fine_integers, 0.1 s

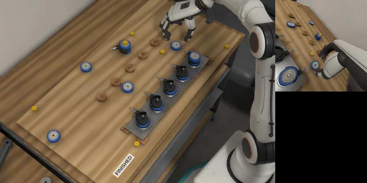R 631 -251 82, 0 0 -100, 86 51 0, 59, tips 21 26 177, 34 107 178, 9 107 178, -14 57 94, -30 55 84. Base. Camera 5 650 1190, 40 -41 -82, -72 -69 -1
63113,-25145,8193,15583,27265,7,5935,2088,2602,17684,3401,10661,17804,901,10672,17800,-1387,5679,9362,-3039,5536,8431,0,0,0

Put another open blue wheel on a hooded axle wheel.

62996,-25114,7190,15587,27267,5,5926,2096,2661,17684,3398,10668,17801,896,10623,17790,-1391,5687,9358,-2960,5557,8379,2,0,0
